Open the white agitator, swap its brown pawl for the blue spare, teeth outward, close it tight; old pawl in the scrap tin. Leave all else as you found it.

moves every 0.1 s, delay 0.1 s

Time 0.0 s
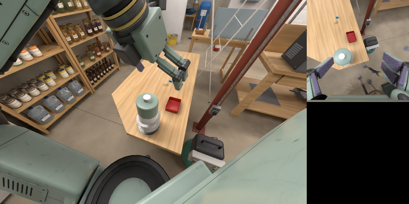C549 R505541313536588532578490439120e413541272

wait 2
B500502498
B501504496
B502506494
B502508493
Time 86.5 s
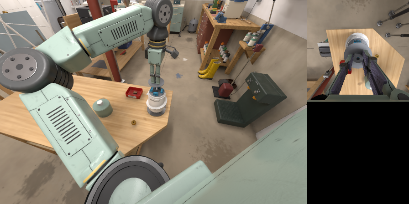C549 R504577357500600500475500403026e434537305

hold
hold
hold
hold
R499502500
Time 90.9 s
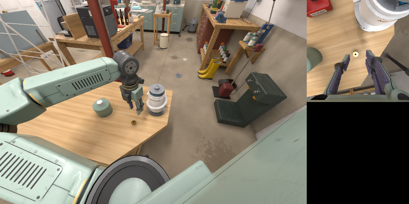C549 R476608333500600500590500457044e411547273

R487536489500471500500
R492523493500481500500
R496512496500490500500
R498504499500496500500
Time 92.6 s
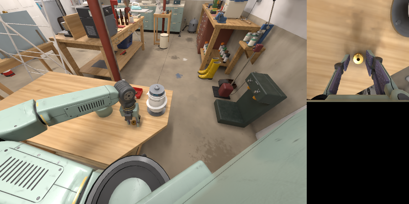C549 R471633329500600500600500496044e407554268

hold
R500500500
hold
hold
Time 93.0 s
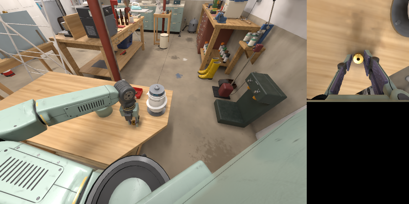C549 R471632329500600500600500496029e407553268

hold
hold
hold
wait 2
R501490500
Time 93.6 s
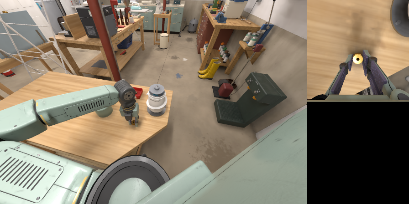C549 R471632329500600500600500496026e407553268

R501479501500498500500
R505465504500489500500
R510454508500479500500e506487507
R515448512500471500500e506494516
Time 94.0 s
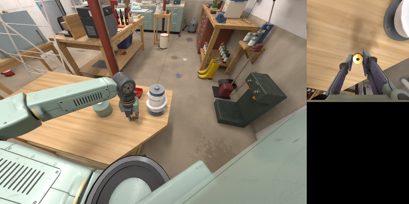C549 R473621330500600500600500508026e409549267

R517445515500464500500e509492522
R518445515500462500500e512490525
R520444516500461500500e515483525
R522446518499460499500e519480527
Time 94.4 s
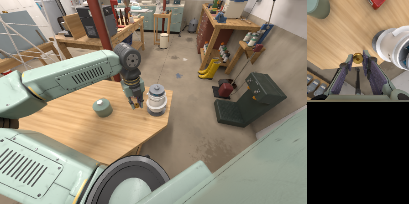C549 R480597337500600501582500557026e412545275

R525451520499461500500e523481531
R533461527500461500500e528486540
R539475532500462500500e533489544
R541488534500464500500e534494544
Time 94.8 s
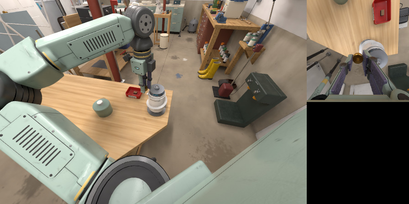C549 R493578347500600500537500593026e422537289

R537498530501469500500e530499537
R521509518501482500500e516503521
R508516507501493500500e503506508
R500512501
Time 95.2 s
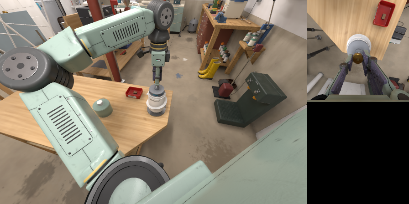C549 R505578357500600500501500600026e434536304

hold
R500501500
hold
hold
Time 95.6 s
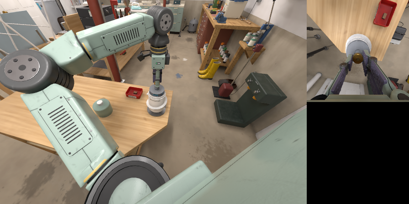C549 R505581357500600500501500600026e434537304

hold
R500501500
R500502500
R501503500
R501504500
R500505500
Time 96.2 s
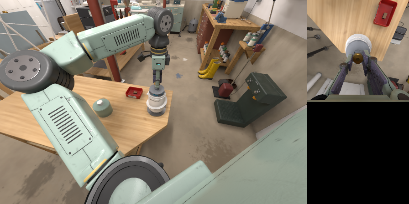C549 R505582357500600500501500600026e434537304

R500505500
R500504500
R500500500
hold
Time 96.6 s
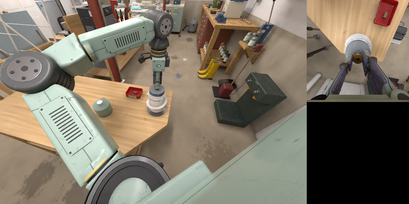C549 R505583357500600500501500600026e434538305

hold
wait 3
R500500500500516500500
R500500500500533500500
R500500500500544499500
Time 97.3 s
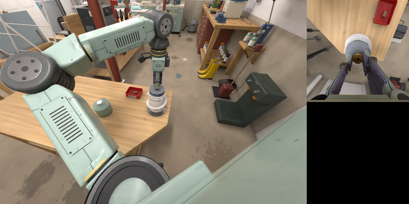C549 R505583357500600500510500599026e433539305

R500500500500552500500
R500500500500554500500e499523512
R500500501500555500500e499511505
R500500501500556500500e499502500
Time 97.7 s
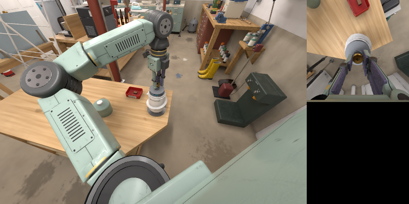C549 R505583357500600500574500567026e433547309

R500501501500555500500e499498498
R500501501500555500500e500500500
R500501501501555500500e499500499
R500501501500556500500e499502500
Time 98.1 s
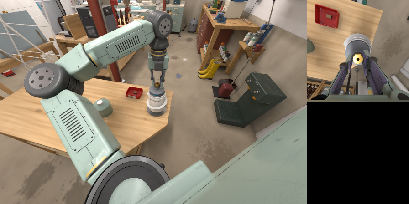C549 R505583357500600500600500490026e433548310

R500501501500556500500e500499499
R501501501500555500500e500500500
R501501501500555499500e499499499
R501501501500554499500e499502500
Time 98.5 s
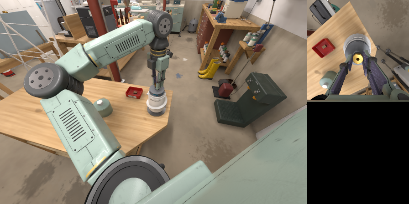C549 R505583357500600500559500419026e433547310

R501501500501555500500e500500500
R501501500500556500500e500502501
R501501500500555500500e500500500
R501501500500555500500e500500500
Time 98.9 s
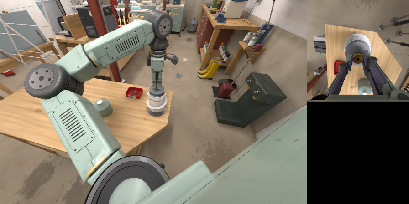C549 R505583357500600500480500402026e433548310

R501501500500554500500e499499499
R501501500500555500500e499502500
R500501499500554500500e499500499
R500501499500556500500e499502500
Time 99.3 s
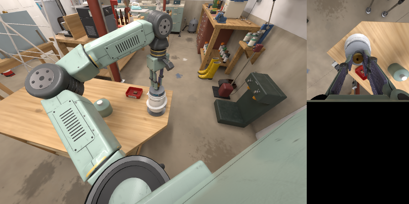C549 R505583357500600500410500457026e433548310

R500501499500554500500e499499499
R500501499500549500500
R500501499500540500500
R499501499500523500500
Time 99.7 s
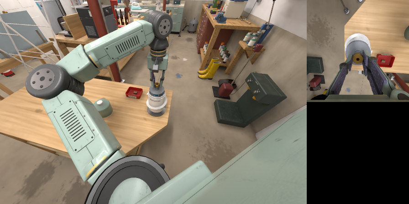C549 R505584357500600500405500531026e433550311

R499501499500508500500
hold
hold
R500500500500500500500
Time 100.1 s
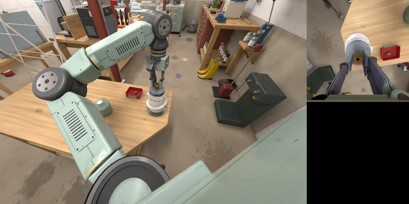C549 R505584357501600500410500544026e433551311

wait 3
R500500500500499500510
R500500500500500500508
R500500500500500500500
hold
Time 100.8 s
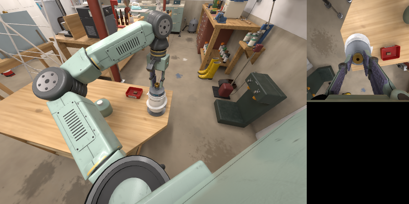C549 R505584357500600500410500544034e433551311

R500500500500494500500e499493496
R499501500499479500500e499484492
R499501499499464500500
R499500499500453500500
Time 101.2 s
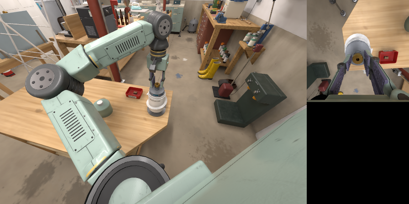C549 R505584357500600500403500524034e433548310

R500500500500447500500
R500500500500445500500
R500500500500444500500e501488493
R500500500500445500500e500499499
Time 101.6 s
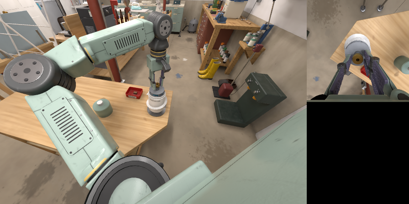C549 R505584357500600500415500448034e433540305

R500500500500444499500e499505502
R500499500500445499500e500501500
R500500500500444500500e500502501
R500500500500445500500e501497499
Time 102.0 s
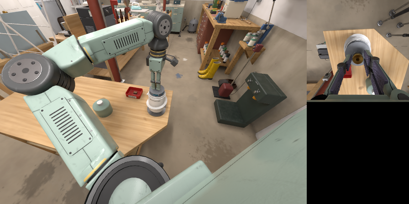C549 R505584357500600500482500402034e433539305

R500500500500444500500e500499500
R500500500500444500500e500499500
R501500500500445500500e500501501
R500500500499445500500e500503501
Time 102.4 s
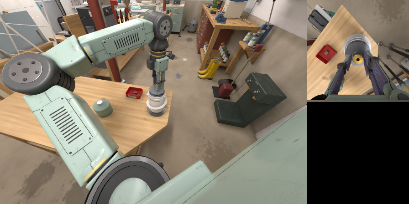C549 R505584357500600500560500420034e433539305

R500500500500444499500e500500500
R500500500500444500500e500499499
R500499500500446500500e501497499
R500500500500444500500e500502501
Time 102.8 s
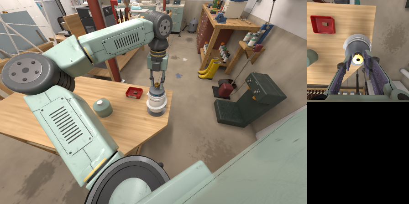C549 R505584357500600500600500492034e433539305

R499500500500445500500e500500500
R500500500499444500500e500501501
R500500500499445500500e500502502
R500500500500445500500e500500500
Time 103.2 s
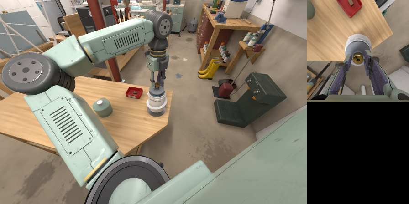C549 R505584357500600500574500568034e433539305

R500500500500447500500e500499499
R500499500500454500500e500501500
R500500500500464500500
R500500500500482500500
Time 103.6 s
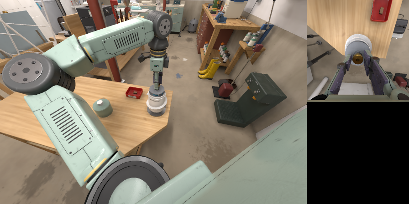C549 R505583357500600500509500600034e433539305

hold
hold
R500500500500500500488
hold
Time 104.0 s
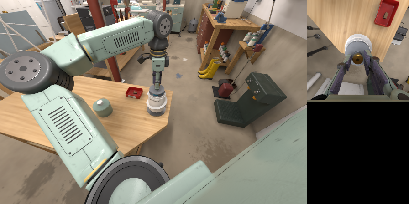C549 R505583357500600500499500600033e433538304

hold
hold
hold
hold
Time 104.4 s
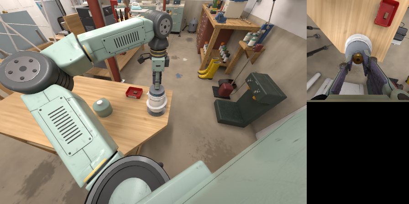C549 R505583357500600500499500600026e433538304

R500500500500506500500
R500500500500521500500
R500501500500536500500
R500501500500547500500e497522511
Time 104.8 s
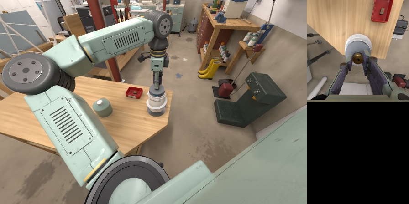C549 R505583357500600500520500598026e433539305

R500501500500554500500
R500501500500554500500e500513507
R500501500500556500500e499506502
R500501500500555500500e499501500
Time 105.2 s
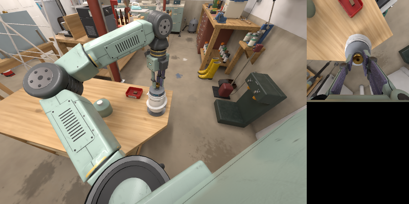C549 R505584357500600500584500554026e433547309

R500501500500555500500e499501500
R500501500500556500500e499500499
R500501499500555500500e499502500
R500501499500554500500e499501499
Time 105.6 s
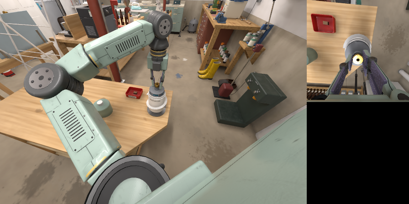C549 R505584357500600500597500474026e433547309

R499501499500556500500e499502500
R499501499500555500500e499500499
R499501500500555500500e499501500
R499501500500556500500e499500499
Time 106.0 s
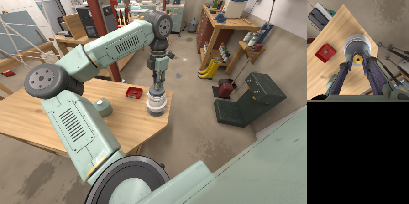C549 R505584357500600500546500411026e432548309

R499501500500556500500e500501500
R499501500500556500500e499500499
R499501500500556500500e499501500
R499501500501555500500e499500499
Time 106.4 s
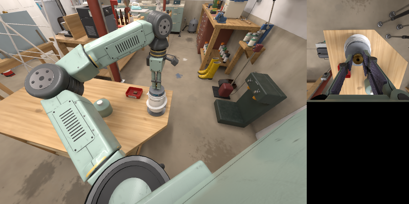C549 R505584357501600500465500406026e433548309

R499501500501555500500e500501500
R499501500501555500500e499500499
R499501500500556500500e499501500
R499501501500556500500e500500500
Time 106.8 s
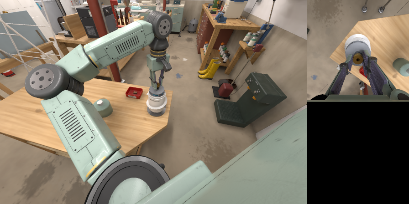C549 R505584357501600500404500472026e432548310

R499501501501553500500e500499499
R499501501501547500500
R499501501500535500500
R499501501500518500500
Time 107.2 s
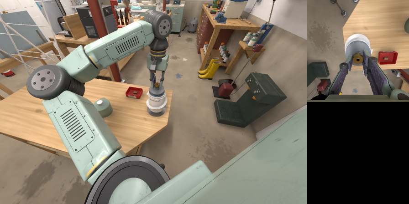C549 R505584357500600500406501535026e432549310

hold
hold
R500500500500500500500
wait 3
R500500500500500500510
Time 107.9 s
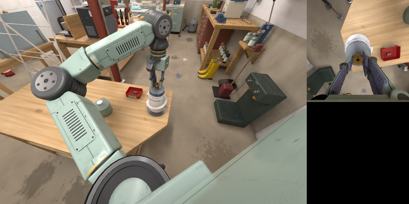C549 R505584357500600500410501544026e433551311

R500500500500500500508
hold
hold
hold
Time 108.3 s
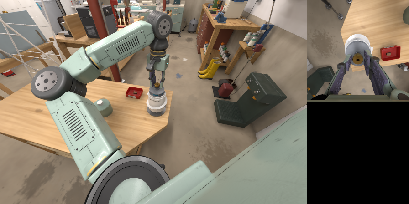C549 R505584357500600500410501544034e433551311

R500500500500489500500
R500501501500473500500
R500500501500460500500
R500500500500450500500
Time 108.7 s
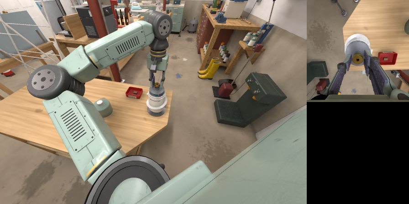C549 R505584357500600500402500519034e433549310

R499500500500446500500
R500500500500445500500
R500500500500444500500e501488493
R500500500500445500500e500495497
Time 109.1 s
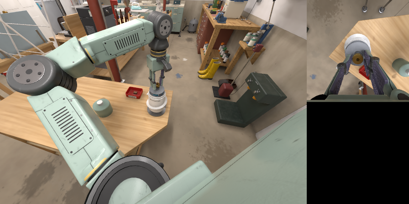C549 R505584357500600500418500442034e433541306

R500500500500445500500e499501500
R500500500500445500500e499498498
R500500500500445500500e500499499
R500500500500445500500e499501500
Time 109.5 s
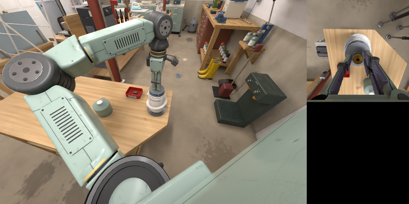C549 R505584357500600500488500401034e433539305

R500500500500445499500e499500499
R500500500500445500500e499503501
R500500500500444500500e500498499
R500500500500445500500e500500500
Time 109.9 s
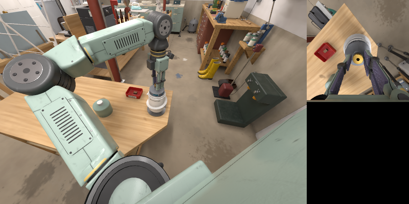C549 R505584357500600500565500424034e433540305

R500500500500445500500e500499499
R500500500500445500500e500501501
R500500500500444500500e500502501
R500500500500445499500e500500500
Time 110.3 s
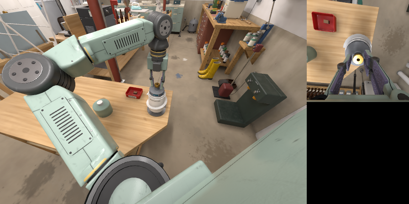C549 R505584357500600500600500498034e433539305

R500500500500446500500e500499499
R500500500499445500500e501497499
R500500500499444500500e500502501
R500499500500445500500e500500500
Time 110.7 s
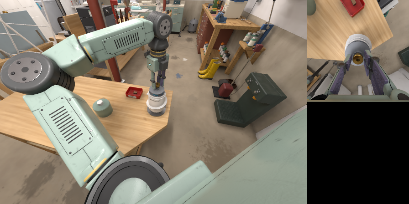C549 R505584357500600500568500573034e433539305

R500500500500450500500e499503501
R500500500500457500500
R500500500500470500500e501495498
R500500500500487500500
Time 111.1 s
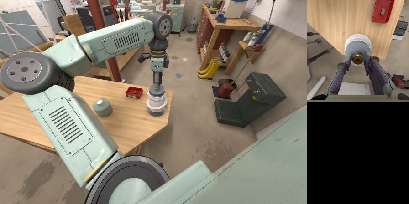C549 R505584357500600500505500600034e433539305

hold
R500500500500500500488
hold
hold
